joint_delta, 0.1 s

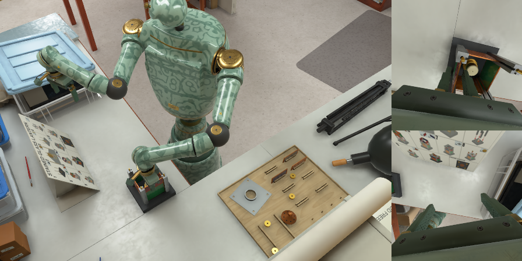R joints 80 -23 63 109 33 152 36, 408 -398 1122, 0 0 -100, 0 -100 0, 110. L joints 77 22 -88 74 -134 97 -2, 528 118 928, 0 0 -100, -44 -90 0, 26. Torso joints 397. Base. Camera 1028 661 2142, -54 -33 -77, -50 87 -2

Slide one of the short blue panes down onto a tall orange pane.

L500499500499500501499500 B500500500
